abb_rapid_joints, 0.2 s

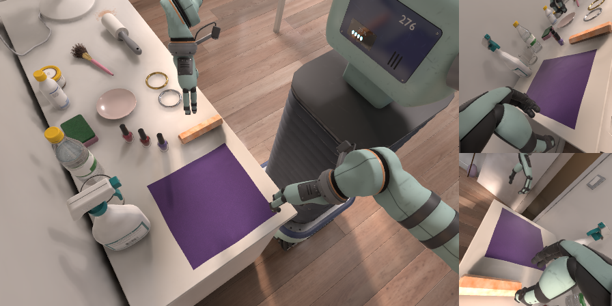R joints 32 66 -28 121 99 -73 11, 420 -210 145, 0 1 -100, 53 85 0, 49, tips 13 12 106, 18 71 107, 4 75 105. L joints 47 63 -59 138 59 -83 83, 375 137 115, 0 0 -100, -89 46 0, 42, tips 13 -13 104, 18 -67 106, 4 -68 105. Torso joints 273. Base. Camera 610 224 718, -28 -39 -88, -83 55 2
T_ROB_R: MoveAbsJ [31.7,66.0,-27.9,120.6,98.5,-73.2,10.6], vmax, fine, tool0;
T_ROB_R: g_MoveTo 48.9;
T_ROB_R: Set_thumb [13.1,11.6,106.0];
T_ROB_R: Set_index [17.7,71.3,106.5];
T_ROB_R: Set_middle [3.5,74.7,105.4];
T_ROB_L: MoveAbsJ [46.7,62.8,-58.6,138.2,58.7,-83.5,82.6], vmax, fine, tool0;
T_ROB_L: g_MoveTo 41.7;
T_ROB_L: Set_thumb [12.9,-12.9,104.5];
T_ROB_L: Set_index [17.6,-67.0,105.5];
T_ROB_L: Set_middle [3.6,-67.5,105.1];
Set_torso [272.7];
Set_base [0.0,0.0,0.0];

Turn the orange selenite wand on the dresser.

T_ROB_R: MoveAbsJ [33.8,63.0,-29.9,114.4,109.6,-77.8,-9.0], vmax, fine, tool0;
T_ROB_R: g_MoveTo 58.1;
T_ROB_R: Set_thumb [13.2,-0.4,105.0];
T_ROB_R: Set_index [17.7,78.3,105.5];
T_ROB_R: Set_middle [3.5,78.7,105.4];
T_ROB_L: MoveAbsJ [44.0,66.1,-59.2,136.4,56.8,-71.4,68.3], vmax, fine, tool0;
T_ROB_L: g_MoveTo 26.2;
T_ROB_L: Set_thumb [12.9,-16.9,104.5];
T_ROB_L: Set_index [17.6,-63.0,105.5];
T_ROB_L: Set_middle [3.6,-64.5,105.1];
Set_base [0.0,-0.1,0.0];
